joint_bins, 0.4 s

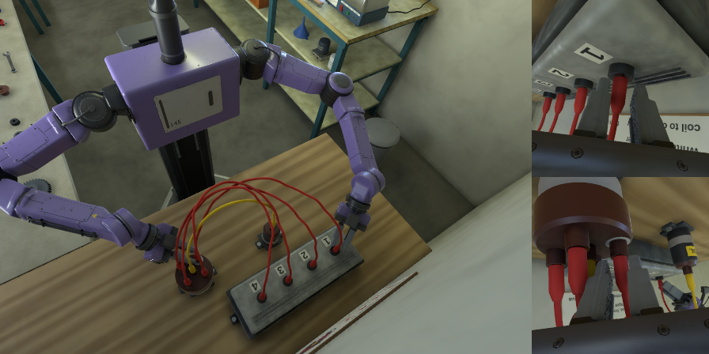R joints 52 81 113 129 69 43 165, 475 -191 142, 46 55 -70, -76 64 0, 20. L joints 75 50 95 75 100 53 120, 665 213 118, 39 -59 -71, 83 55 -1, 24. Torso joints 757. Base. Camera 775 -194 988, -42 33 -85, 53 85 7

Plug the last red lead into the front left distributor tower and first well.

139 192 127 149 211 119 63 55 136 172 131 159 135 147 113 66 128 128 128 128
